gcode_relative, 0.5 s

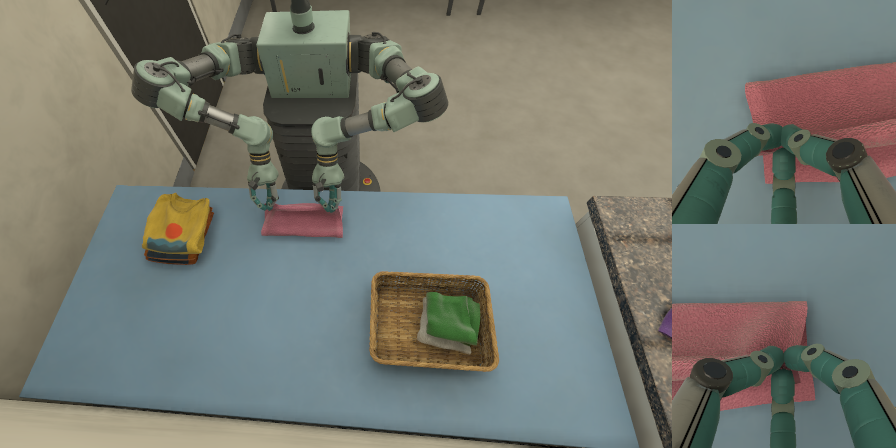R 489 -105 889, 47 0 -88, -46 -85 -24, 3, tips 0 -8 147, 7 4 147, -10 5 144. L 489 95 889, 47 0 -89, 33 -93 17, 0, tips 0 4 147, 5 -4 148, -12 -7 146. Base. Camera 1082 226 1835, -49 -10 -87, -8 99 -7

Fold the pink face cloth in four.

T1 G91 G1 X-8.0 Y0.3 Z-11.2 A0.0 B0.0 C0.0 S40.7
T2 G91 G1 X-8.0 Y-0.4 Z-11.7 A-0.1 B-0.4 C0.0 S48.4
